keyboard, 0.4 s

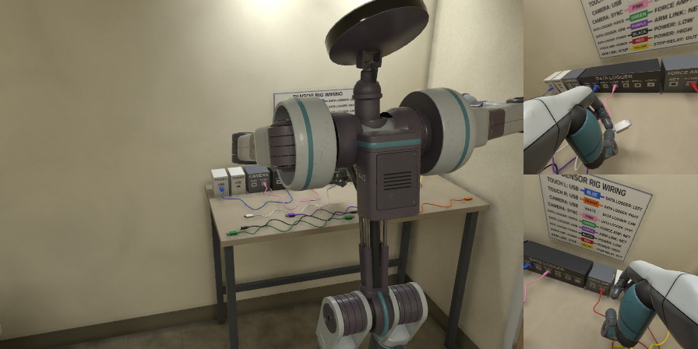R 549 600 1854, -26 96 -4, -15 0 99, 11, tips 24 36 133, 26 80 135, 9 54 92. L 322 725 1732, 18 96 20, 72 1 -69, 0, tips 25 -46 133, 28 -65 135, 9 -55 80. Base. Camera 817, -1 36 93, 100 2 0

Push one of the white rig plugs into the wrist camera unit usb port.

L> a87 r9 w14 q14 thumb -1 -2 -1 index 0 2 0 middle 0 -1 -1
